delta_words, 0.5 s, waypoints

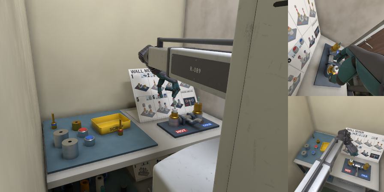R 124 273 963, -1 100 0, 99 1 15, 47, tips 15 16 122, 24 78 123, 7 78 123, -9 31 78, -18 32 70. Base. Camera 433, 1 28 96, 100 -2 0

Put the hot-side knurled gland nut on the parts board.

R right 169 up 10 away 35 cw 34 open 1t500500500m500500500r500500500l500501501
